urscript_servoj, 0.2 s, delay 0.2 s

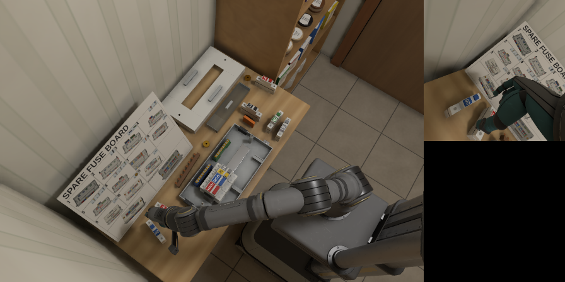R joints -61 39 -17 77 -20 40 55, 467 402 125, -2 0 -100, 99 15 -2, 39, tips 13 4 105, 13 74 106, 5 37 62. Torso joints 526. Base. Camera 249 482 1290, 19 -31 -93, -81 -58 3
servoj([-1.0709, 0.6775, -0.2886, 1.3366, -0.3437, 0.6950, 0.9519])
rq_move(132)
set_thumb([0.013, 0.004, 0.105])
set_index([0.013, 0.074, 0.106])
set_middle([0.005, 0.037, 0.062])
set_torso([0.526])
set_base([0.000, 0.000, 0.0000])

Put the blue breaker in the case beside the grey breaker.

servoj([-1.1512, 0.9747, -0.3936, 0.9283, -0.3133, 1.0469, 1.3273])
rq_move(133)
set_index([0.013, 0.074, 0.105])
